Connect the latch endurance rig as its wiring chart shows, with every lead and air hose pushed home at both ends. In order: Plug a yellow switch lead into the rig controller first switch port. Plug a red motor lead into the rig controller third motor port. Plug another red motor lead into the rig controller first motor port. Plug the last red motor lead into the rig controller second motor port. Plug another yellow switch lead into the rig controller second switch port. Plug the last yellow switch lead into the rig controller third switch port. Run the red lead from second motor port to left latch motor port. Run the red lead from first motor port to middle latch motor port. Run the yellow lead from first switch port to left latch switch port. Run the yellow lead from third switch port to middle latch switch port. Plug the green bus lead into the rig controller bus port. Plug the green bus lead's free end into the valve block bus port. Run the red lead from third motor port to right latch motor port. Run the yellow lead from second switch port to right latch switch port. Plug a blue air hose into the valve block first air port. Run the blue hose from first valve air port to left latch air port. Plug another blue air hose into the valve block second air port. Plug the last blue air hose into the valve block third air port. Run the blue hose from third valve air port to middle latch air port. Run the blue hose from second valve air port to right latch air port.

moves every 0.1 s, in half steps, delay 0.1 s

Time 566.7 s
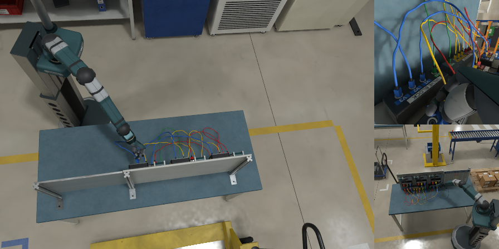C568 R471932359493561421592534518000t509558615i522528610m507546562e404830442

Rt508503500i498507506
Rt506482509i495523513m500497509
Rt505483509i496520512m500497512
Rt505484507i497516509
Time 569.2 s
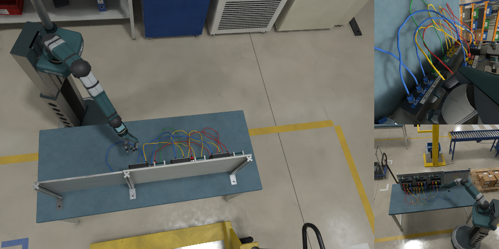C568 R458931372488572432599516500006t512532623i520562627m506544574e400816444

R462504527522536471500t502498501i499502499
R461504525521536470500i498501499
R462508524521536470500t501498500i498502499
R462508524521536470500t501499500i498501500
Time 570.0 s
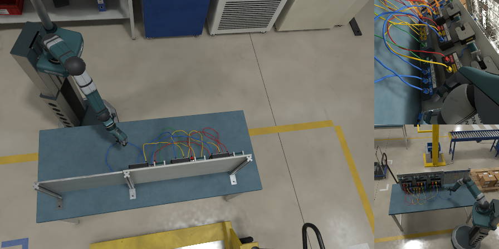C568 R443934384499593463584481449012t515528624i516566626m507544574e395809443

R461518522520534468500i500501500
R459520521520534468500t500499500
R461520520518534467500
R462522521518534467500
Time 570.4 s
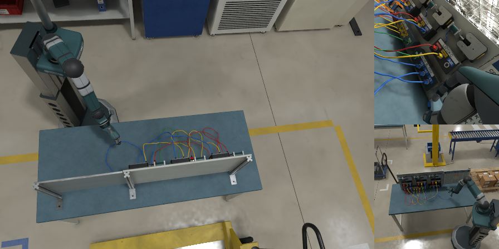C568 R435938389514596475562472427013t515527625i515566626m507544574e393810441

R462524521518534467500
R461526520517532465500
R461528520517532465500
R461528520518532464500
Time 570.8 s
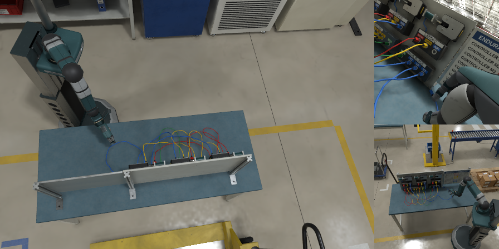C568 R428943394533593482535470411013t515527625i515567626m507544574e392815438

R461528520517532462500
R462530521517532462500
R462530521516530464500
R464528520514528465500
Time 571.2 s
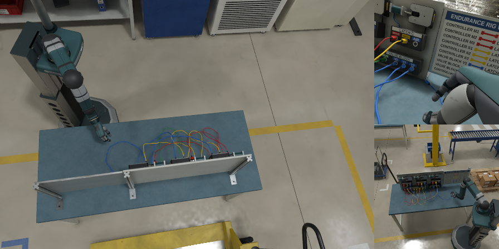C568 R421948399553583483505477403013t515527625i515567626m507544574e390823433

R471522516512522472500
R484512509508512485500
hold
hold
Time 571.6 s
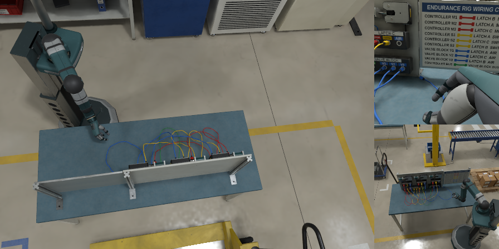C568 R417952401564575481489485402013t515527625i515567626m507544574e389831430

hold
B503500498
B512500491
B525500481
B539499470
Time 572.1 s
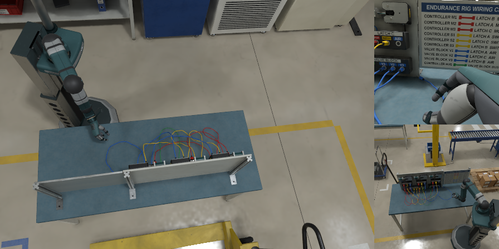C568 R417951400564575480488484402013t515527625i515567626m507544574e390831430

R504504496 B550498462
B558498457
R499502499500500500500 B561498455
R500500500 B562497454
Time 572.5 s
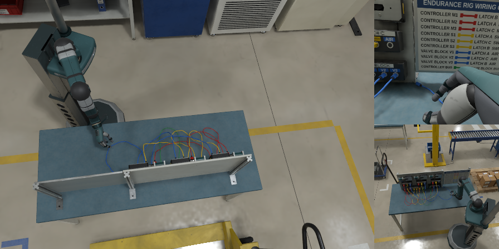C568 R425952387561575474478484404013t515527625i515567626m507544574e401831419

B558497456
B551498463
B540499472
B527499481
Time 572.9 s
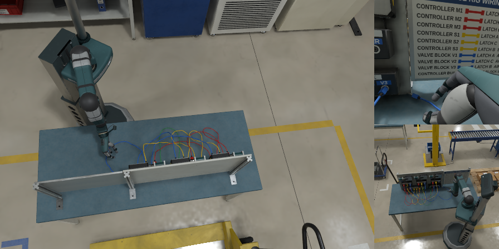C568 R433952370557575466466484407013t515527625i515567626m507544574e413831405

B513500490
R497498503
hold
hold
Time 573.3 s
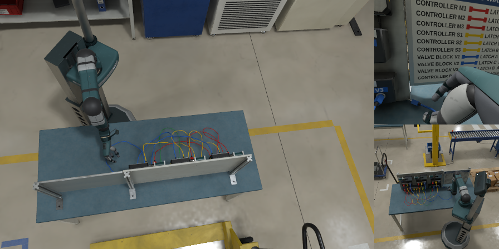C568 R435952364556575464463484409013t515527625i515567626m507544574e417831400

hold
R502516479499502499500
R499528457497504497500
R499536446496506496500
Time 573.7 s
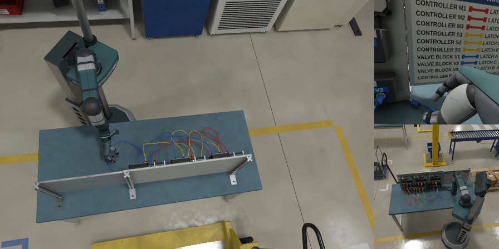C568 R435953363556575464462484409013t515527625i515567626m507544574e416833400

R500538443497506494500
R500538443497506494500
R498536445496506496500
R498536448496504496500
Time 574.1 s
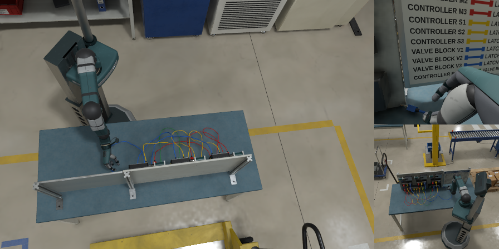C568 R436961351558571460458484411013t515527625i515567626m507544574e415842399

R496532455496504496500
R496520472
hold
hold
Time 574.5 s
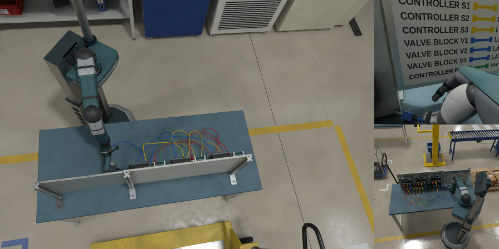C568 R436967342558569457455483412013t515527625i515567626m507544574e414851398

hold
R523512490500496500500
R546524479500492500500
R553532478500492500500
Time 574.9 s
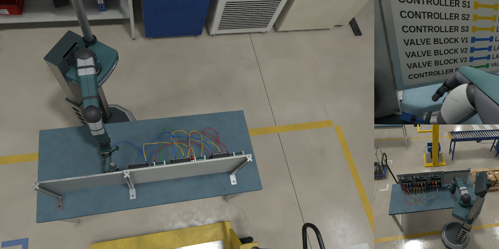C568 R437968341559569457456483412013t515527625i515567626m507544574e414852399

R548532481500492500500
R532532487
R517530492500498500500
R507518496
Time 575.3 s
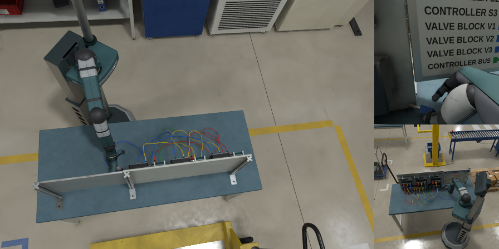C568 R447975337561569460461483410013t515527625i515567626m507544574e419860401

hold
hold
Rt499505500i500494500
hold
